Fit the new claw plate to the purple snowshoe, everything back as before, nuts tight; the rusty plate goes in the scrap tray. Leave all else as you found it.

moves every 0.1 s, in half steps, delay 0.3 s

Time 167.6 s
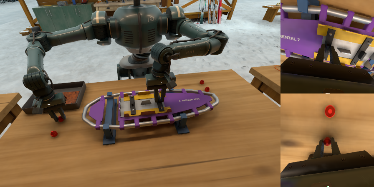C540 R398624354500600500407500462023e369555422 L516606360500600500401500489018e579558400

hold
R502482501 L500486500e502488501
R506464502500494500500 L502468501500500500513e499474497
R522448503500462500500e501486496 L508448502
R540440506500426500500e503482490 L518436510500504500518
R556442509499408502500e508482488 L548442528500514500500
R567450513499402502500e512486483 L578460544502520501500
R574456513500400500500e517490474 L597484552502524501500
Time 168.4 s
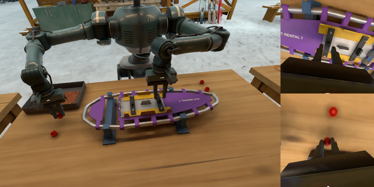C540 R400617355500600500413500451022e369553423 L516599360500600499401500489031e579553401

R575464514500400500500e520490471 L603502558500526500500
R577468514500400500500e522484469 L603516560501526498500
R577472514500400500500 L601526558503524499500
R579476515500400500500 L601534558502524501500
R579480515500400500500 L599536557500526500500
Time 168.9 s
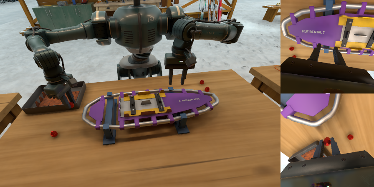C540 R418603357500600500488500401022e372550417 L537590372500600499400500507040e599550412

R581482515500398500500 L597540556500526500500
R582484514500400500500 L596546554503526499500
R582486514500400500500 L592550553503524499500
R583490516500400500500e548486461 L587554549500524500500
R583492516501400498500 L571554540500520500500
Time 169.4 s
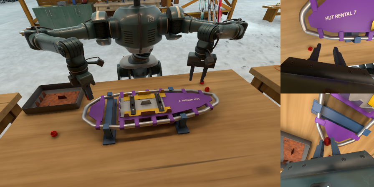C540 R438597361500600499568500427022e381547407 L563598386500600499404500529040e620556438

R582494514500400500500 L554550530500516500500
R582500514500400500500 L532538519
R582504514500400500500 L514526509
R578510512499408497500 L504514501
R568518511499424497500 L502504501
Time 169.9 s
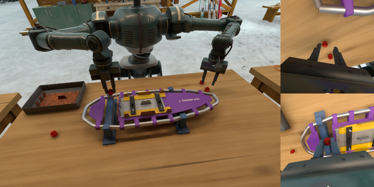C540 R462594365500600500599500514022e395545395 L586612399500600500413500548040e628556463

R546520508500456500500
R522520505500486500500
R506512500
R500504500
hold
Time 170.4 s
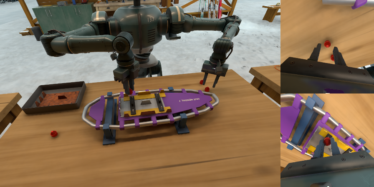C540 R482597368500600500557500582022e411547387 L589617401500600499414500550040e628556465

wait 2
R500504500 L499504497
R500508500 L499510497
R500510500 L500512500
R500508500e500496500 L500510500
R500508500 L500510500
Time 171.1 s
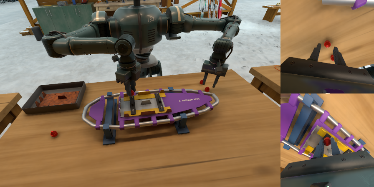C540 R484599368500600500555500584022e411548387 L589617401500600499414500550040e628557465

R500508500 L500512500
R499510502 L500512500
R500508500 L500510500
L500510500
L500510500
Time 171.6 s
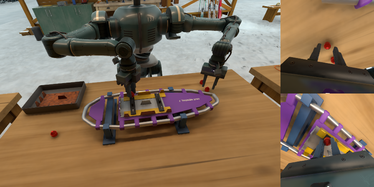C540 R484602368500600500555500584022e411549387 L589621401500600499414500550040e628557465

L500510500
L500510500
hold
L500502500502500501500
L500500500502500501460
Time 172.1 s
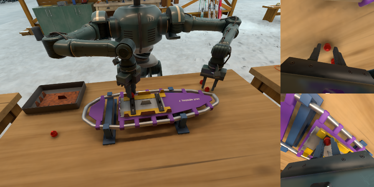C540 R484603368500600500555500584022e411549387 L589623401500600499414500550040e628557465

hold
hold
hold
hold
hold
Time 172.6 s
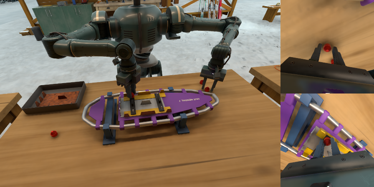C540 R484603368500600500555500584022e411549387 L589624401500600500414500550031e628558464

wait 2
R500502500500548500500
R500502500500596500500
R500502500502614501500
R498502499502616501500
R498502499502614501500
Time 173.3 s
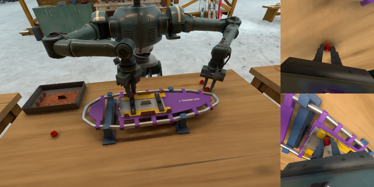C540 R484603368500600500559500581022e411549387 L589624401500600500414500550023e628558464

R498502499502614501500e497492501
R498502499502614501500
R498502499502614501500
R498502499502614501500
R498502499502614501500
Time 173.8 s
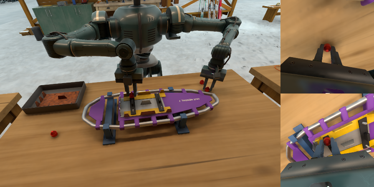C540 R484603368500600500597500476022e411548387 L589624401500600500414500550023e628558464

R498502499502614501500
R496502501502614501500
R496502501502614501500e497492501
R497502501502614501500 L498500499
R497502501504614501500
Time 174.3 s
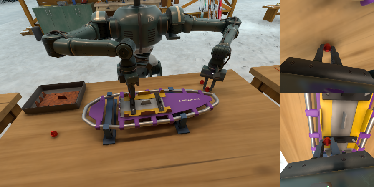C540 R484603368500600500523499403022e411548387 L589624401500600500414500550023e628558464

R497502501504614501500
R497502501502614501500
R497502501502614501500
R497502501502616501500e502490501
R497502501503614499500
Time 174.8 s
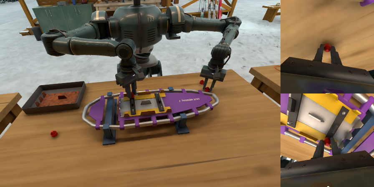C540 R484603368500600499424500435022e411546387 L589624401500600500414500550023e628558464

R497502501503614499500
R497502501503614499500
R499502502502614501500
R499502502502616501500
R499502502502614501500e502488501
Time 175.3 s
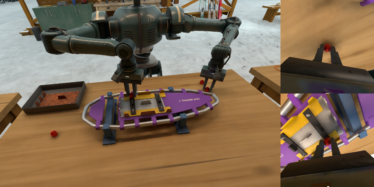C540 R484603368500600499407500537022e411545388 L589624401500600500414500550023e628558464

R499502502502606501500
R499502502503566499500
R499502502503524499500
hold
hold
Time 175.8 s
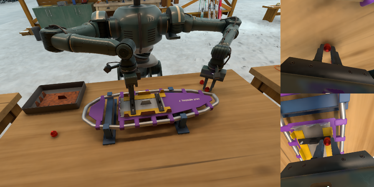C540 R484603368500600499488501599022e412542388 L589624401500600500414500550023e628558464

R500502500502448501510
R500502500500398500506
R499502502500384500500
R499502502500382500500
R500500500500380500500
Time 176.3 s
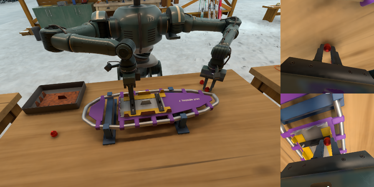C540 R484603368500600499483501599022e411543388 L589624401500600500414500550023e628558464

R501498498500382500500
R500498500498384499500e500500500
R500500500498382499500
R500500500500382500500
R500500500500384500500
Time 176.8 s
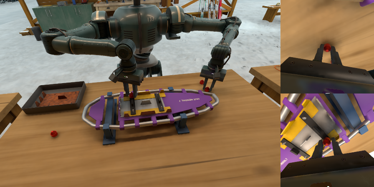C540 R484603368500600500408500538028e411545387 L589624401500600500414500550023e628558464

R500500500499384497500
R500498500499384497500
R500498500500384500500e500500500
R500500500500382500500
R501500498498382499500
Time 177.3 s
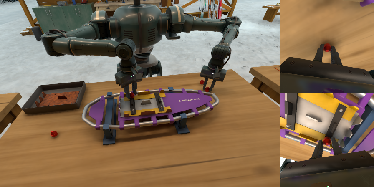C540 R484603368500600500433500426028e411547387 L589624401500600500414500550023e628558464

R501500498498384499500
R500500500500384500500e500498500
R500500500500382500500
R500500500498384499500
R500500500498384499500
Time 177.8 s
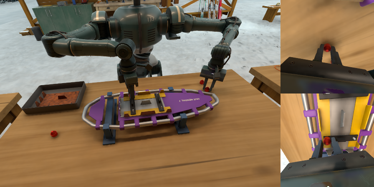C540 R484603368500600500538500408028e411548387 L589624401500600500414500550023e628558464

R500500500500382500500
R500500500500382500500
R500500500498384499500
R500498500498384499500e500498500
R500498500500382500500
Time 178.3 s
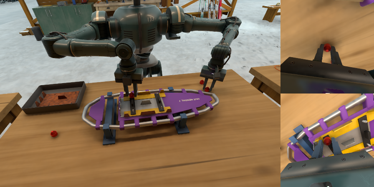C540 R484603368500600500600500494028e411549387 L589624401500600500414500550023e628558464

R500500500500400500472
R500502500500482500500
R500500500500570500500
R500500500500610500500e497492501
R498500499502618501500
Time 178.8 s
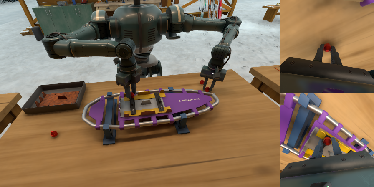C540 R484602368500600500553500585025e411549387 L589624401500600500414500550023e628557464

R498500499502618501500
R498500499502618501500
R498500499502616501500
R498500499501616503500
R498500499501618503500
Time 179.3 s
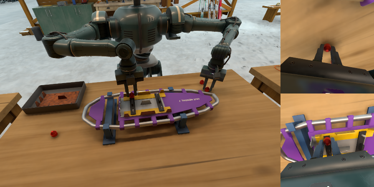C540 R484602368500600500600500509024e411549387 L589624401500600500414500550023e628558464

R498500499501618503500e497490501
R498500499502618501500
R498500499502616501500
R497500501502616501500
R497500501504618501500
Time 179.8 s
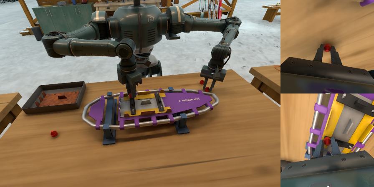C540 R484603368501600500552499414024e411548387 L589624401500600500414500550023e628558464

R497500501504618501500
R497500501504616501500e504490499
R497500501502616501500
R497500501502618501500
R497500501502618501500 L500500500
